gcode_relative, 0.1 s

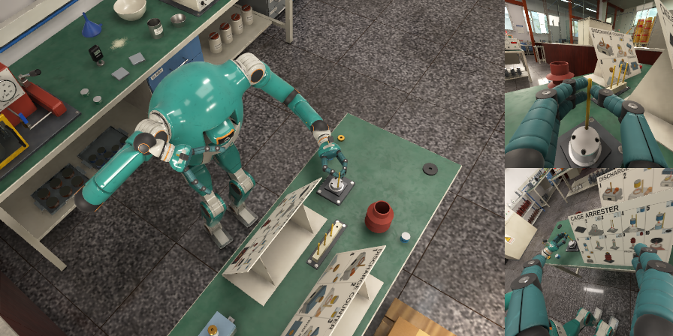R 379 -193 369, 66 56 -51, 41 -83 -38, 126, tips 0 -75 146, 12 74 147, -12 74 147. L 579 218 129, 88 -47 -1, -47 -88 -2, 2, tips 0 10 145, 12 -9 147, -12 -9 147. Base. Camera 1130 -560 1531, -47 33 -82, 66 75 -8

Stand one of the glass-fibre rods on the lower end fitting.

T2 G91 G1 X0.0 Y0.0 Z0.0 A0.0 B0.0 C0.0 S0.0
T2 M100 (thumb) 0.0 2.2 1.0
T2 M100 (index) 0.0 -1.5 0.9
